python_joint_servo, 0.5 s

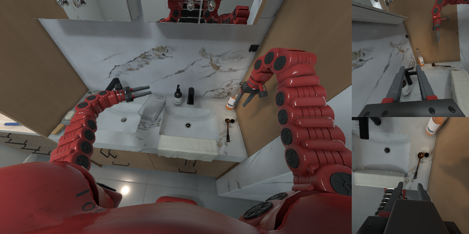R joints 60 36 -29 5 18 -38 4, 657 -300 322, 5 3 -100, 0 -100 -3, 40. L joints 79 25 -27 0 76 -28 70, 699 229 343, 47 -88 -4, -86 -45 -23, 30. Torso joints 752. Camera 159 9 793, 62 6 -79, 10 -99 0
right.servo_j([1.051, 0.621, -0.498, 0.085, 0.311, -0.667, 0.074])
right.gripper.move(0.040)
left.servo_j([1.373, 0.436, -0.475, 0.009, 1.329, -0.497, 1.224])
left.gripper.move(0.030)
torso.move(0.752)

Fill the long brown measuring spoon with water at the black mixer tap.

right.servo_j([1.286, 0.561, -0.626, 0.074, 0.202, -0.548, 0.035])
left.servo_j([1.094, 0.342, -0.409, 0.010, 1.539, -0.390, 1.358])
